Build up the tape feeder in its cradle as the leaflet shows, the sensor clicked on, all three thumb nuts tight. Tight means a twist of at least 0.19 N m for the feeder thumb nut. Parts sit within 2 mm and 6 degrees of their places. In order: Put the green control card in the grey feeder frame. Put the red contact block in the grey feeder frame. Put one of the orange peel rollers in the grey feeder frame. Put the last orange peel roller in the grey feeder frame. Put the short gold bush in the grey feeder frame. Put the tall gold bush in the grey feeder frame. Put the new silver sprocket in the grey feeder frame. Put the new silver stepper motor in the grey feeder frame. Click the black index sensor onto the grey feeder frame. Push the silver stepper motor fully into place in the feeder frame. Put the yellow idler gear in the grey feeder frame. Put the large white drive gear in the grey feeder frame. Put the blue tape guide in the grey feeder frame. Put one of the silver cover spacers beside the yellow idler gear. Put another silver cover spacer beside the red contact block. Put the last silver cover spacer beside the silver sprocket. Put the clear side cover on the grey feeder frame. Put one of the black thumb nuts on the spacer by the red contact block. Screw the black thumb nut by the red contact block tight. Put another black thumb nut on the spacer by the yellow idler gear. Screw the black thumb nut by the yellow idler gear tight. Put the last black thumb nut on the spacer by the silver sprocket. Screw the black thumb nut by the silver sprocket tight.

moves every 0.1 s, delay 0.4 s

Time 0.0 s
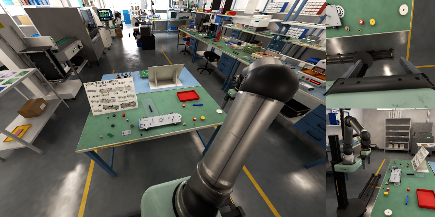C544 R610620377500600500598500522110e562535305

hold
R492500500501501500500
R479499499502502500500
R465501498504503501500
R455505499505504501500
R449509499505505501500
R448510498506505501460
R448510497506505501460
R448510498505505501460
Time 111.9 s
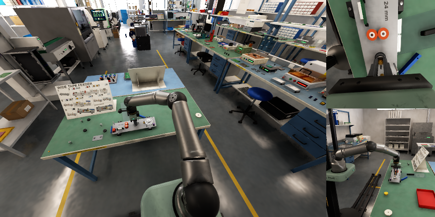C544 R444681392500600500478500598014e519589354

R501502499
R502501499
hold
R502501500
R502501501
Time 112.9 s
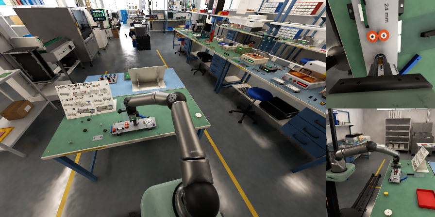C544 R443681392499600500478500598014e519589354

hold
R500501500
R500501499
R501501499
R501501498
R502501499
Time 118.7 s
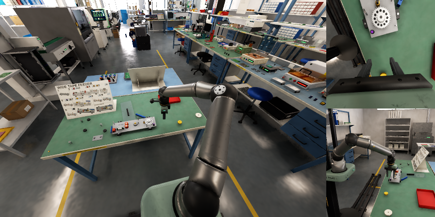C544 R506663397500600500495500600053e564569340

R536516503500503499500e517509495
R522520502500502499500e509511501
R509517501
R502511500
R500505500500500500500
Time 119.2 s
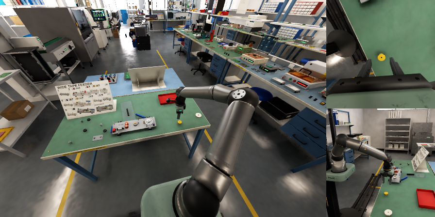C544 R534667399499600500503500600053e580569332

hold
hold
hold
hold
R500513500
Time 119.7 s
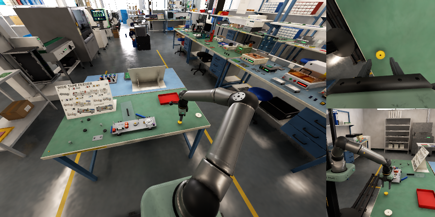C544 R538673400500600500504500600053e582573333

R501526500
R500530500
R500527500
R500520500
R501511500
R500504500
hold
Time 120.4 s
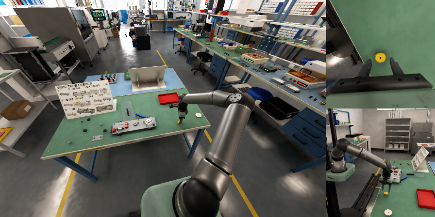C544 R538682400500600500504500600053e582577335

R500500500
R500500500500500500460
R500500500500500500460
R500500500500500500460
R500500500500500500490
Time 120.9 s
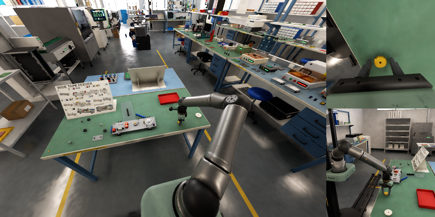C544 R538688400500600500504500600053e582580337

R500500500500500500490
R500500500500500500490
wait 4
R498486500e502495496
R493473499e500487493
R479469498500498500500e491484497
R463472498500496500500e483485503
R452481497499496500500e477490509
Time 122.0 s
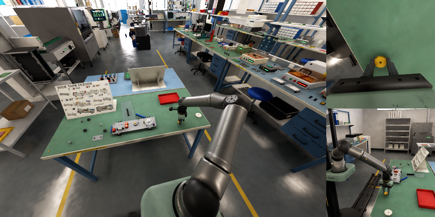C544 R538688400500600500504500600034e582580337

R448488496500496500500e473496513
R447494496500496500500
R447496496500495501500
R446497497500495501500
R446498496500496501500e468506514
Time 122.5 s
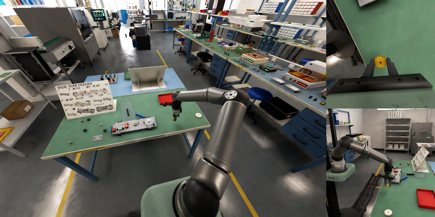C544 R526674399500600500500500600034e575573338

R446497496500496501500e468508514
R447497496500495500500e466508513
R447497497500495500500
R447498496500496501500
R447498496500496501500
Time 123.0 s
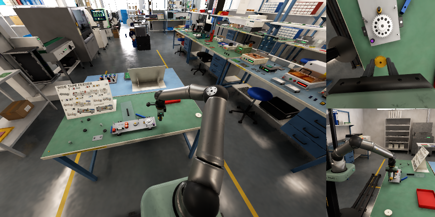C544 R493671396499600500491500600034e558574345

R449499496501495500500e461513507
R459505497501496500500
R473510498500498501500
R487511499500499501500
R496509500
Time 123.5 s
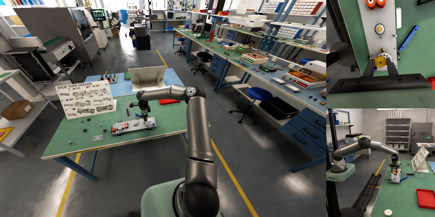C544 R466670394498600499483500599034e536579351

R500505500
hold
hold
hold
hold
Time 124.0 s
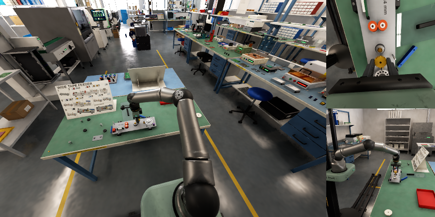C544 R450674393498600500478500598034e526584353

R500501500
R500503500
R500505500
R500504500
R500502500
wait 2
